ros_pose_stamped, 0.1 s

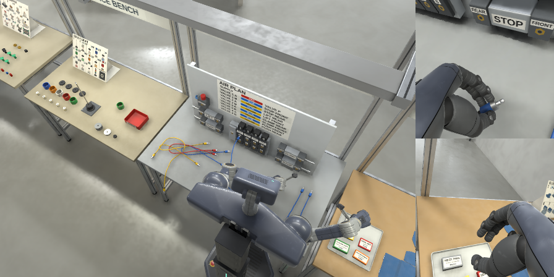R 408 -454 1101, 32 8 -94, 77 -60 21, 27, tips 15 26 125, 23 68 125, 6 68 125, -10 40 66, -21 39 60. L 443 -38 923, 5 -38 -92, -62 -74 27, 9, tips 15 -35 124, 24 -59 125, 7 -59 125, -10 -43 56, -22 -42 51. Base. Camera -425 -165 2748, 43 33 -84, 54 -84 -6
right_pose: {position: {x: 0.4076, y: -0.4537, z: 1.1009}, orientation: {x: 0.879, y: 0.446, z: 0.164, w: 0.039}}
right_gripper: {position: 0.0272}
right_thumb: {thumb_x: 0.0150, thumb_y: 0.0258, thumb_z: 0.1246}
right_index: {index_x: 0.0234, index_y: 0.0677, index_z: 0.1252}
right_middle: {middle_x: 0.0065, middle_y: 0.0682, middle_z: 0.1253}
right_ring: {ring_x: -0.0098, ring_y: 0.0400, ring_z: 0.0659}
right_little: {little_x: -0.0214, little_y: 0.0387, little_z: 0.0597}
left_pose: {position: {x: 0.4426, y: -0.0376, z: 0.9230}, orientation: {x: 0.928, y: -0.316, z: 0.086, w: 0.176}}
left_gripper: {position: 0.0091}
left_thumb: {thumb_x: 0.0153, thumb_y: -0.0349, thumb_z: 0.1237}
left_index: {index_x: 0.0240, index_y: -0.0590, index_z: 0.1248}
left_middle: {middle_x: 0.0071, middle_y: -0.0590, middle_z: 0.1246}
left_ring: {ring_x: -0.0100, ring_y: -0.0433, ring_z: 0.0556}
left_little: {little_x: -0.0221, little_y: -0.0421, little_z: 0.0511}
base: {forward: 0.0000, left: 0.0000, turn_left: 0.000}

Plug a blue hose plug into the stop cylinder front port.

right_pose: {position: {x: 0.4076, y: -0.4536, z: 1.1011}, orientation: {x: 0.879, y: 0.446, z: 0.164, w: 0.038}}
right_gripper: {position: 0.0270}
right_thumb: {thumb_x: 0.0149, thumb_y: 0.0252, thumb_z: 0.1245}
right_index: {index_x: 0.0236, index_y: 0.0682, index_z: 0.1256}
right_middle: {middle_x: 0.0065, middle_y: 0.0683, middle_z: 0.1253}
right_ring: {ring_x: -0.0099, ring_y: 0.0399, ring_z: 0.0658}
right_little: {little_x: -0.0212, little_y: 0.0386, little_z: 0.0597}
left_pose: {position: {x: 0.4547, y: -0.0443, z: 0.9247}, orientation: {x: 0.943, y: -0.248, z: 0.105, w: 0.196}}
left_gripper: {position: 0.0000}
left_thumb: {thumb_x: 0.0181, thumb_y: -0.0571, thumb_z: 0.1150}
left_index: {index_x: 0.0218, index_y: -0.0477, index_z: 0.1207}
left_middle: {middle_x: 0.0058, middle_y: -0.0472, middle_z: 0.1188}
left_ring: {ring_x: -0.0102, ring_y: -0.0436, ring_z: 0.0553}
left_little: {little_x: -0.0217, little_y: -0.0421, little_z: 0.0512}
base: {forward: -0.0001, left: 0.0002, turn_left: 0.000}
